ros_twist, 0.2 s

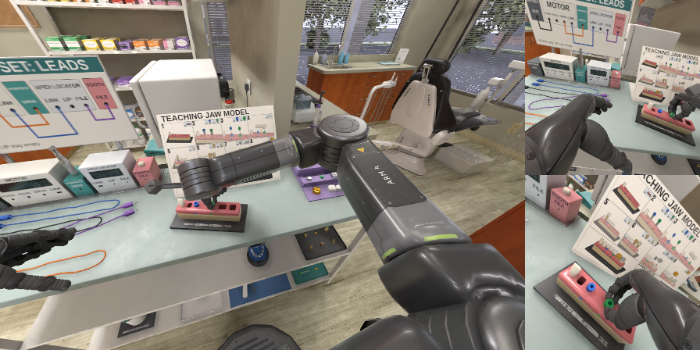R 478 -8 77, 0 1 -100, 98 -21 0, 11, tips 15 33 124, 23 60 125, 6 59 124, -10 42 57, -22 42 51. L 356 268 172, 18 -68 -71, -97 -26 0, 96, tips 15 12 123, 21 -106 124, 4 -106 125, -13 -107 122, -28 -104 102. Base. Head -21 39. Camera 90 -27 513, 70 -27 -66, -35 -94 2

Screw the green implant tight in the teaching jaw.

right_twist: {linear: {x: -0.003, y: -0.001, z: -0.005}, angular: {x: -0.02, y: 0.00, z: -2.08}}
right_gripper: {position: 0.000}
right_thumb: {thumb_x: 0.000, thumb_y: 0.000, thumb_z: 0.000}
right_index: {index_x: 0.001, index_y: 0.011, index_z: 0.000}
right_middle: {middle_x: 0.004, middle_y: 0.006, middle_z: 0.003}
right_ring: {ring_x: -0.001, ring_y: 0.007, ring_z: -0.002}
right_little: {little_x: 0.000, little_y: 0.000, little_z: 0.000}
left_twist: {linear: {x: 0.000, y: 0.002, z: 0.000}, angular: {x: 0.00, y: 0.00, z: 0.00}}
left_gripper: {position: 0.096}
left_thumb: {thumb_x: 0.000, thumb_y: 0.000, thumb_z: 0.000}
left_index: {index_x: 0.000, index_y: 0.000, index_z: 0.000}
left_middle: {middle_x: 0.000, middle_y: 0.000, middle_z: 0.000}
left_ring: {ring_x: 0.000, ring_y: 0.000, ring_z: 0.000}
left_little: {little_x: 0.000, little_y: 0.000, little_z: 0.000}
cmd_vel: {linear: {x: 0.000, y: 0.000}, angular: {z: 0.00}}
head: {pan: 0.00, tilt: 0.00}
